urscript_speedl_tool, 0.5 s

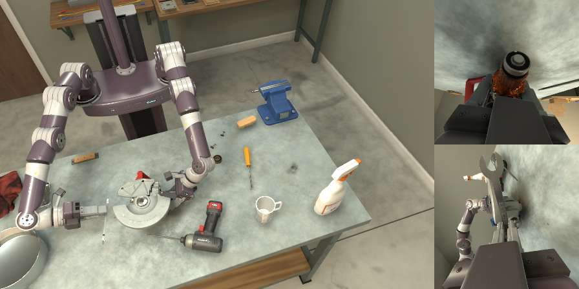R -429 988 499, 90 32 28, -29 95 -14, 10. L -213 1065 585, -61 78 -16, 12 -11 -99, 62. Base. Camera 2007, -3 78 62, 100 3 0

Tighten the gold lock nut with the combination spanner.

speedl(in_tool([-0.001, 0.000, -0.001, 0.00, 0.00, 0.00]), a=5) # right
rq_move(254) # right
speedl(in_tool([-0.001, -0.001, 0.001, 0.00, 0.00, 0.00]), a=5) # left
rq_move(115) # left
set_base([0.000, 0.000, 0.000])
